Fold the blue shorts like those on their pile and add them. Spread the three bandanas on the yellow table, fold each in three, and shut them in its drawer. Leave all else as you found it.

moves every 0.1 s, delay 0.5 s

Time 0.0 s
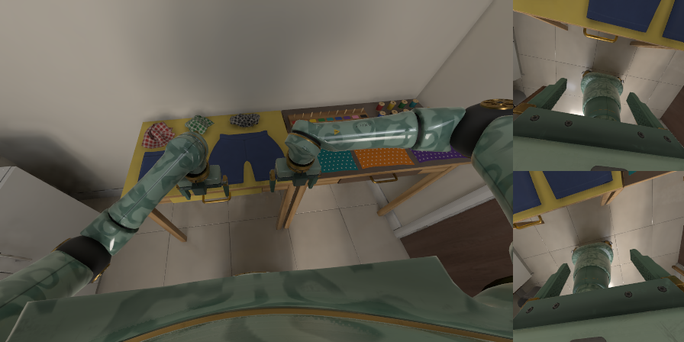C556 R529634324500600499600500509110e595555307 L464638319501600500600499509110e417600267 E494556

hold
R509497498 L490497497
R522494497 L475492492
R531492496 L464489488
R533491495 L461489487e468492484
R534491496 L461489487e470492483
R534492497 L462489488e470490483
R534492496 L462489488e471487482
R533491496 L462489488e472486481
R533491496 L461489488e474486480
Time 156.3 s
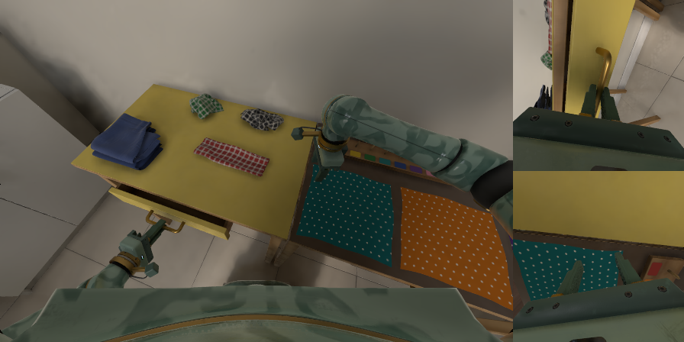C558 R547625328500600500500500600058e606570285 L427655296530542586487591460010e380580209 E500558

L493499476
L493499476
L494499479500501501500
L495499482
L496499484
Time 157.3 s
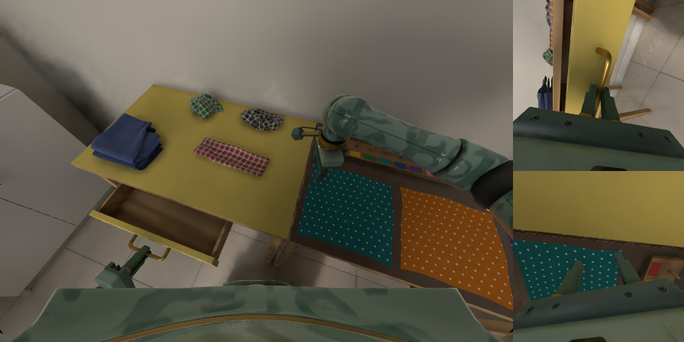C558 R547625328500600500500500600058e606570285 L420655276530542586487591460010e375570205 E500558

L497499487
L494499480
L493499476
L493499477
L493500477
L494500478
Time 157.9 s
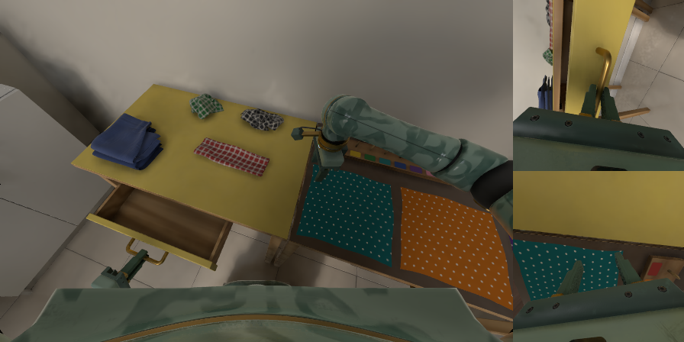C558 R547625328500600500500500600058e606570285 L419655274530542586487591460010e375569204 E500558

L496500484
hold
hold
L498500489
L496500483
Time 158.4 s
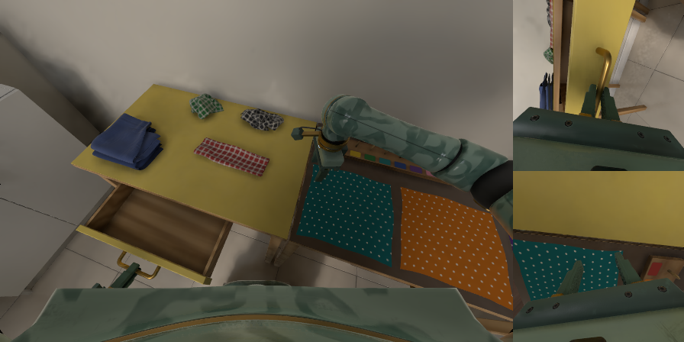C558 R547625328500600500500500600058e606570285 L415655264530541586487591460010e374565202 E500558

L494500480
L495500481
L497500487
hold
hold
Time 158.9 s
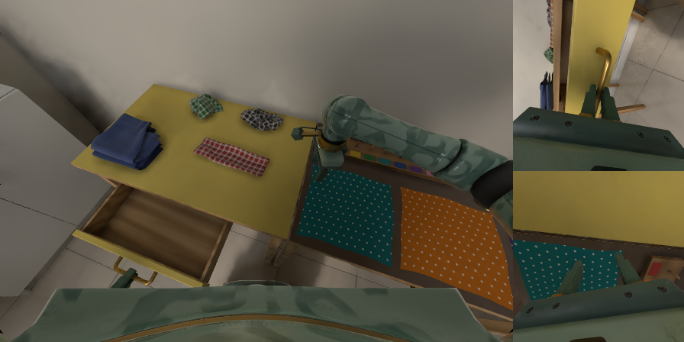C558 R547625328500600500500500600058e606570285 L414655261530541586487591461010e374564202 E500558

L498500489
L496500484
L495500481
L495500482
L497500487
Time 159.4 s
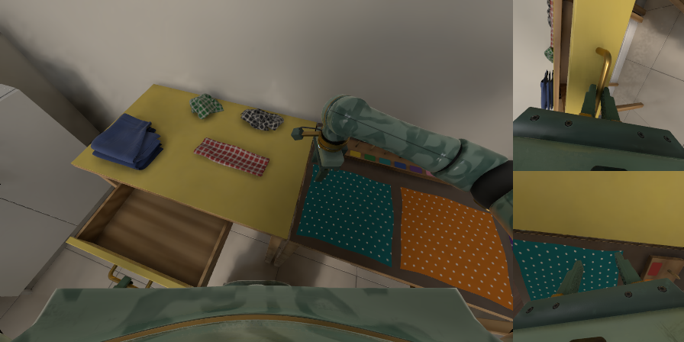C558 R547625328500600500500500600058e606570285 L413655257530541586487591461010e374563201 E500558

hold
hold
L498500489
L496500484
L495500482
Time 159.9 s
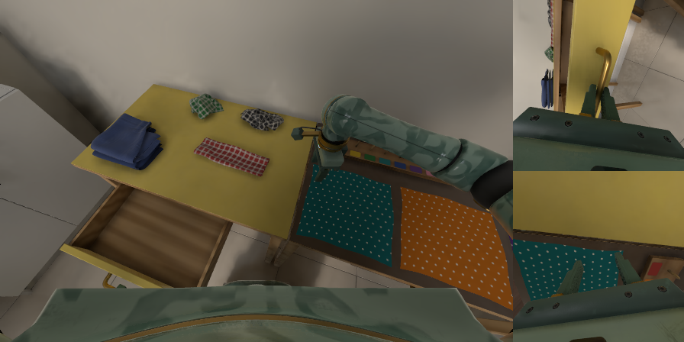C558 R547625328500600500500500600058e606570285 L411655252530541586487591461010e374562200 E500558

L496500483
L497500487
hold
hold
hold
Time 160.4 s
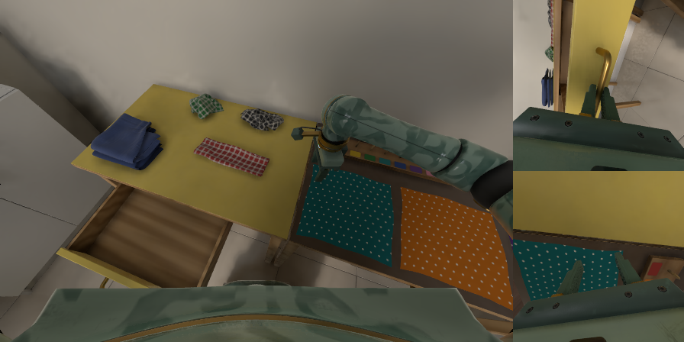C558 R547625328500600500500500600058e606570285 L410655249530541586487591461010e374562199 E500558

L498500490
L496500486
L496500483
L496500484
L497500488
hold
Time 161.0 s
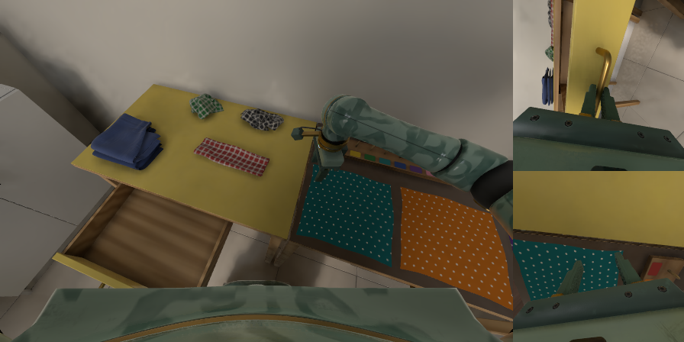C558 R547625328500600500500500600058e606570285 L409655246530541586487591461010e375561198 E500558

L499500494
hold
L499500494499501502510
L500500495499501502504
L500500499500500501509
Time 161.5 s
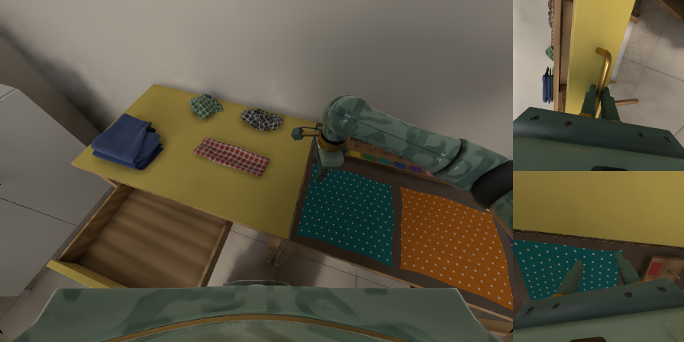C558 R547625328500600500500500600058e606570285 L407655242530541586487591461010e375561197 E500558

L500500503
L501500503
hold
L500499499
L497496492e501495495
L495492484e500491494
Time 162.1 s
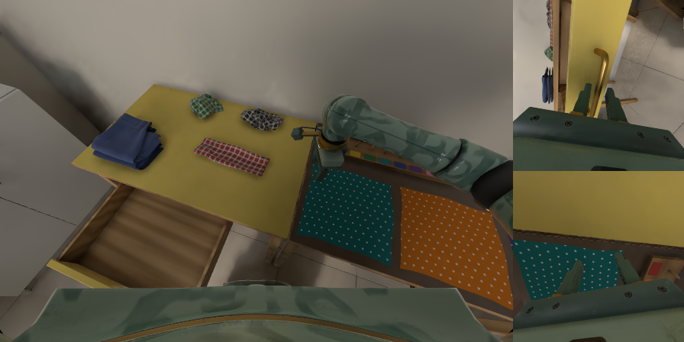C558 R547625328500600500500500600058e606570285 L407655241530542586486591460029e375561197 E500558

L494490479e497490499
L494490481e495492504
L496494489
hold
hold
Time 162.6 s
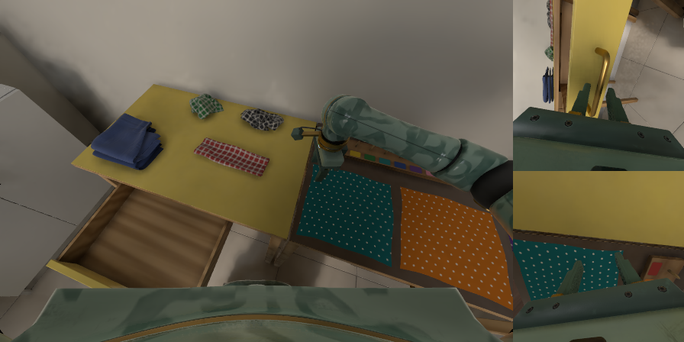C558 R547625328500600500500500600058e606570285 L406654239530542586486591460029e375560196 E500558

L500500500
L500499500
R499499499500502500500 L499492498e495493506
R497499499500503500500 L497484497e490490514
R496499500500504500500 L497479496e487486520
R496499500500505500500 L496476497e487485522
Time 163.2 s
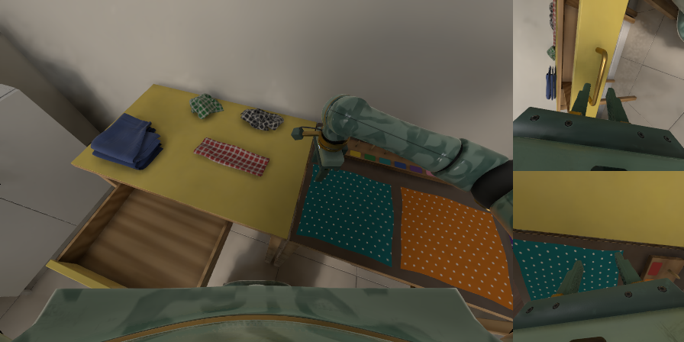C558 R547624328500600500500500600058e606570285 L404650233530542586486591460029e374557197 E500558

R496498499500505500500 L496474498e488484522
R495498499500505500500 L495473498e489485524
R494498499500506500500 L495474500e490488527
R494498499500507500500 L494477501e492490526
R494498499500507500500 L493483502e495494520
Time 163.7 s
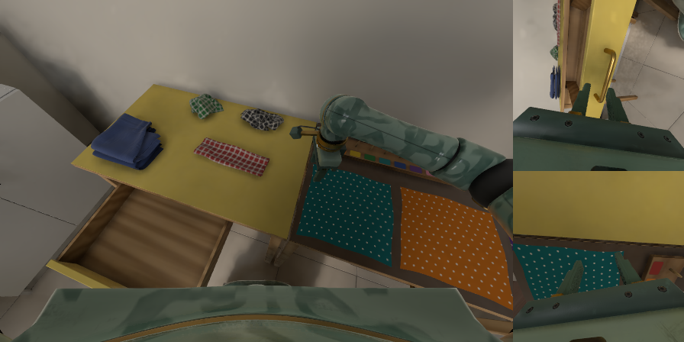C558 R546624328500600500505500600058e605570286 L403643232530543585486590460029e370553202 E500558

R493497499500507500500 L493489504501499499500e497496514
R493498499500508500500 L491495509501497500500e498498512
R493498499500509500500 L488498516501496500500e498499513
R492498499500509501500 L486499525500495500500
R492497499500509501500 L486499533500494500500
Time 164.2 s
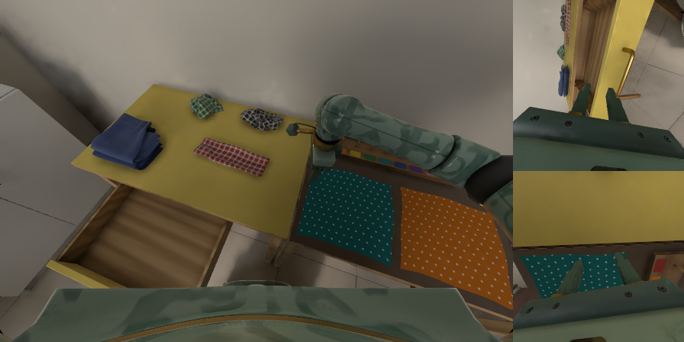C558 R543624328500600500516500599058e604569287 L400630231530543585486590459029e364545216 E500558

R492498499500509500500 L486499540501494500500
R491498499500510500500 L486499545501494500500e499491522
R491498500500510500500e496498502 L488499550500493500500e499488520
R491498500500510500500e493499505 L491499551500493500500
R491499500500511500500 L497499549500493500500
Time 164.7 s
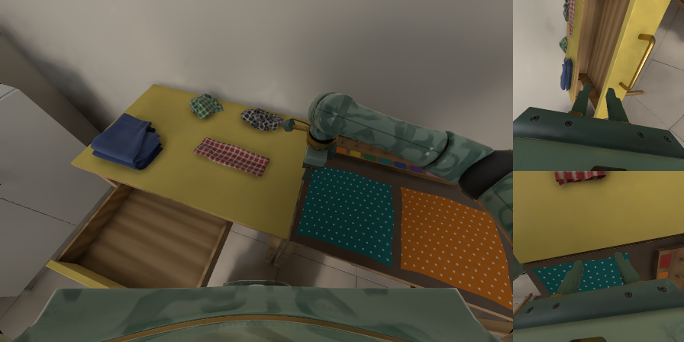C558 R540622327500600500530500595058e601569289 L395628238525542587488591459029e363543224 E500558

R490498501500512500500 L503500546498494500500
R490498500500512500500 L511499542495494500500
R491498500500511500500 L517499539491495499500
R491499501500511501500 L523499538489495498500
R490499502500512501500 L526498538488495498500
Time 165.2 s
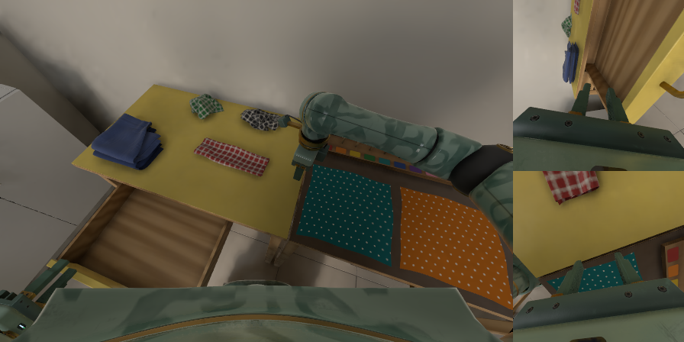C558 R534622327500600500549500587058e598568292 L388629266514542590493591459029e362538236 E500558

R490499502500512500500 L529497537487495498500
R491499502500512500500 L530497536488496498500
R492499502500511500500 L528498530489496498500e498521481
R493499502500510500500 L522497525490496499500e498540461
R492499502500509500497 L519496523490494498500e505559454
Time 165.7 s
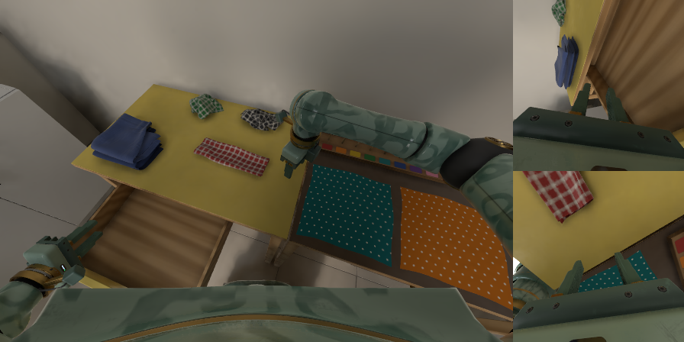C558 R529621328500600500566500575058e594567295 L396629288505554584500584446029e363533243 E500558

R492500503500510501500 L521497523489493496500e513568470
R492500503500511501500 L528498523487492494500e520568497
R491500504500512500500 L531498522485491494500
R491500503500512500496 L532496522485491493500
R491501503500512500500 L530496521485491493500
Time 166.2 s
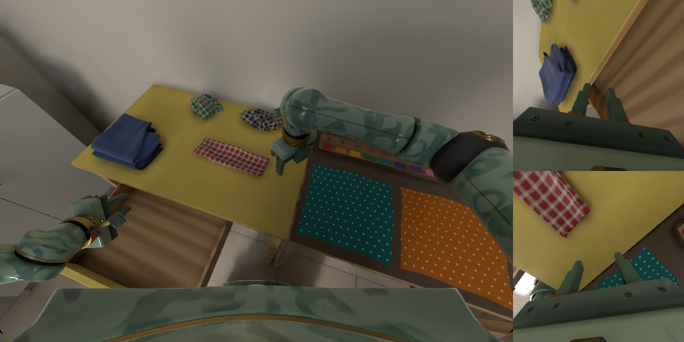C558 R525621329500600500580500559058e590566297 L410627305500570572507571430029e362541236 E500558

R491501504500512500500 L528496521486490494500
R491501504501512500500 L525497521486490494500
R491501503501512500496 L522498521487490494500
R492501503500511500500 L519499522490488495500
R492501503500511500500 L517499522493486497503
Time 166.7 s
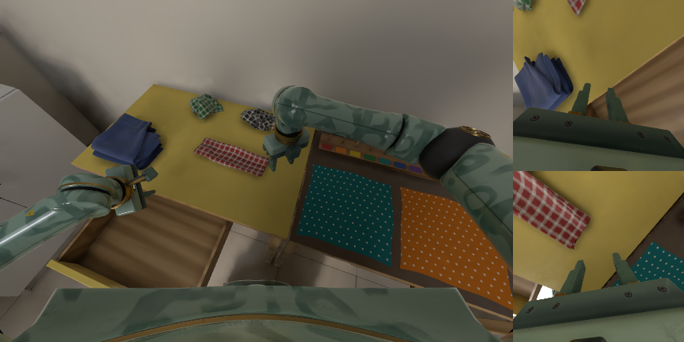C558 R520621331500600500591500541051e585565299 L426626318499585552526551418029e373576235 E500558

R492501503500511501500 L515500522494485497500
R492501503500511501497 L514500521494485497500
R492502503500510500500 L513500520494485498500
R493502504500510500500 L513499519495486498500
R493501504500510500500 L512499519496487497500
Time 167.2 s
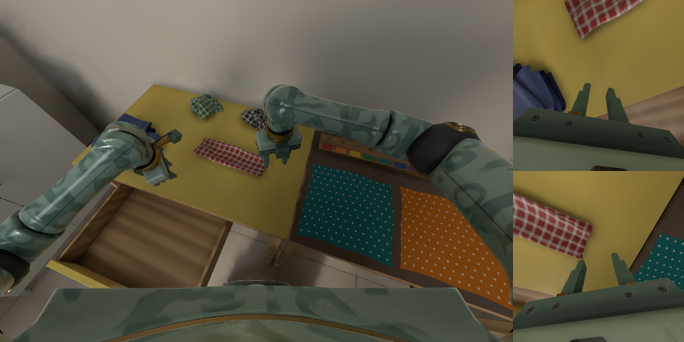C558 R515622333500600500598500520047e580565301 L438625330500595531547528416029e390589258 E500558

R493501503500509500497 L512500518495487497500
R493501503501509500500 L511500517495487498500
R494502503501509500500 L510500516496488498500
R494502503500508500500 L509500514496489498500
R495502503500507500497 L509500514496490498500
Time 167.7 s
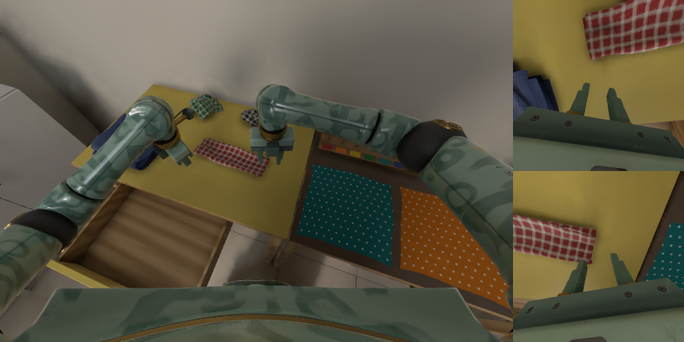C558 R511623335500600500600500500044e576565302 L446625341497598520569517429032e403590273 E500558

R495501503500507500500 L508499513497490498500
R496501503500507500500 L507499512497491498503
R496501503500506501500 L506500511497492499500
R496501502501505501500 L505500511497492499500
R496501502501505500500 L505500509497492499500
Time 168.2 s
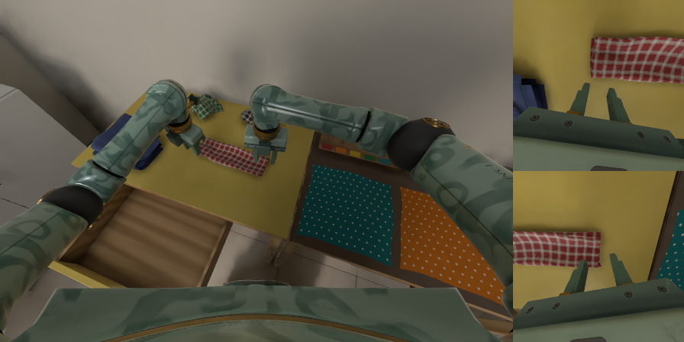C558 R508625337500600500599500484038e571564303 L451626350497599510583508445032e413587284 E500558

R496501502500505500497 L505499508498493498500
R497501502500504500500 L504500507499494499500
R498501501500504500500 L503500506499496499500
L501499503499498500500
hold
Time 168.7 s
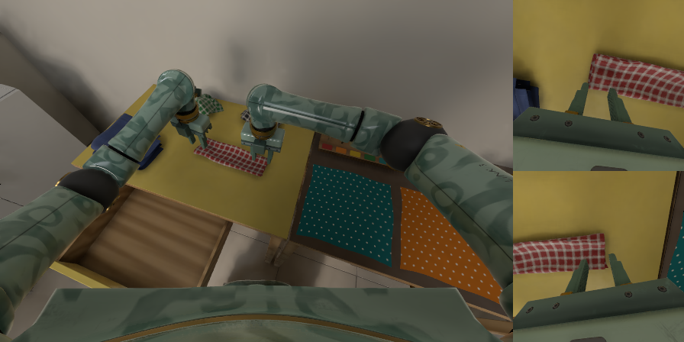C558 R505626339500600500596500473038e569564303 L454626356498600503591503459035e421583291 E500558

hold
R499500500 L501501500
R497505500 L503506501
R495511500 L504511502
R496515500 L503515501
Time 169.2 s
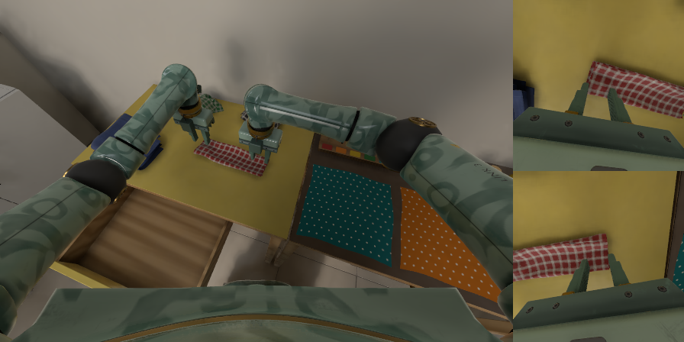C558 R504626340500600500594500467035e566564303 L456626359500600500594500467035e425580294 E500558

R499516500 L501516500
R500514499 L500513499
R500510500 L500510500
R500508500 L500508500
R500507500 L500507499
